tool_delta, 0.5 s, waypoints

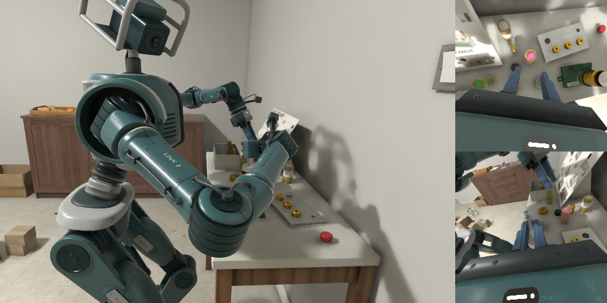R 81 222 822, -25 33 91, 96 1 27, 12. L 109 235 1044, 47 87 -15, -29 -1 -96, 40. Base. Camera 1208, 1 26 96, 100 -4 0

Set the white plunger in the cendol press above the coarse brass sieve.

R493500505500500500496 L500500500 B500500500
